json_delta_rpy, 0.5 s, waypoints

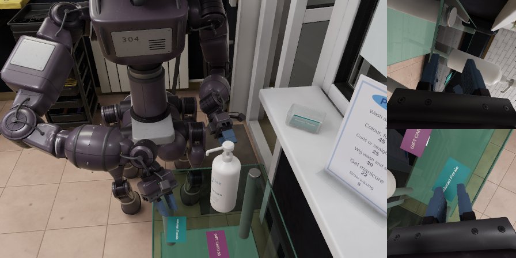R 718 12 748, 51 28 -81, 49 -87 2, 21. L 479 260 742, 89 20 -41, 41 8 91, 40. Camera 1250 -7 1480, -76 14 -64, 18 98 0

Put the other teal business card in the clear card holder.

{"right": {"position": {"x": 26.3, "y": 12.7, "z": -24.8}, "rotation": {"roll": 0.2, "pitch": 0.8, "yaw": 0.0}}, "left": {"position": {"x": -0.3, "y": -0.1, "z": -0.9}, "rotation": {"roll": 0.1, "pitch": 0.2, "yaw": 0.1}}}
